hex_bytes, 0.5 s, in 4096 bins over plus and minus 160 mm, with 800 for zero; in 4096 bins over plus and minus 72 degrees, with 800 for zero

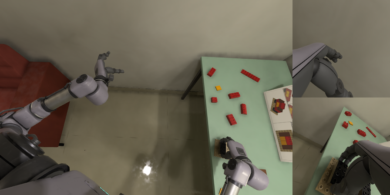R 421 795 8, -2 100 -1, 25 1 97, 57, tips 14 11 124, 24 83 125, 5 84 125, -12 43 56, -28 40 50. L -163 585 419, 51 56 66, 65 25 -72, 96, tips 15 12 123, 26 -106 124, 5 -106 125, -16 -106 122, -40 -102 103. Base. Camera 832, 0 93 36, 100 0 0

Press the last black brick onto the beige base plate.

7FF7FA84B80E7FC8008E6800800800800800800800800800800800800800800800800800800800800800000800800800800800800800800800800800800800800800800800800
